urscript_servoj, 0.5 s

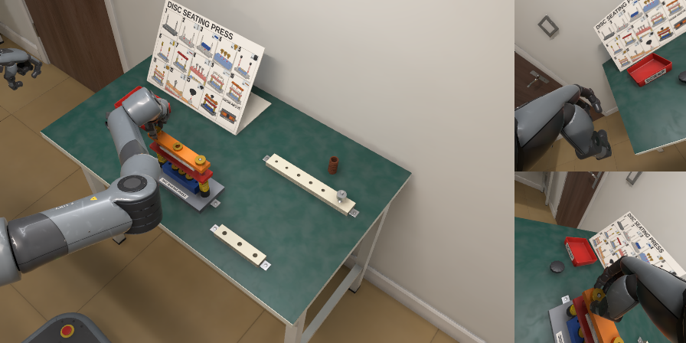R joints 75 34 -86 85 61 -41 37, 643 58 181, -1 0 -100, 74 67 0, 21, tips 17 27 123, 25 64 125, 6 64 124, -13 40 63. L joints -20 72 6 119 45 -57 43, 491 469 205, 1 -1 -100, -97 -26 0, 19, tips 17 -22 108, 26 -70 109, 6 -44 75, -13 -40 67. Torso joints 730. Base. Camera 143 -816 1222, 45 42 -79, 69 -72 0
servoj([1.3122, 0.5996, -1.4942, 1.4832, 1.0625, -0.7077, 0.6489]) # right
rq_move(200) # right
set_thumb([0.017, 0.027, 0.123]) # right
set_index([0.025, 0.064, 0.125]) # right
set_middle([0.006, 0.064, 0.124]) # right
set_ring([-0.013, 0.040, 0.063]) # right
servoj([-0.3434, 1.2493, 0.1003, 2.0790, 0.7851, -0.9886, 0.7492]) # left
rq_move(205) # left
set_thumb([0.017, -0.022, 0.108]) # left
set_index([0.026, -0.070, 0.109]) # left
set_middle([0.006, -0.044, 0.075]) # left
set_ring([-0.013, -0.040, 0.067]) # left
set_torso([0.730])
set_base([0.000, 0.000, 0.0000])

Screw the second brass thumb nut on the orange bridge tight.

servoj([1.2924, 0.5880, -1.4827, 1.4979, 0.9319, -0.7792, 0.8538]) # right
rq_move(241) # right
set_thumb([0.021, 0.063, 0.108]) # right
set_index([0.023, 0.043, 0.117]) # right
set_middle([0.006, 0.048, 0.117]) # right
set_ring([-0.013, 0.041, 0.058]) # right
servoj([-0.3421, 1.2496, 0.0990, 2.0786, 0.7851, -0.9890, 0.7496]) # left
set_ring([-0.013, -0.040, 0.066]) # left
set_base([0.000, 0.000, -0.0003])
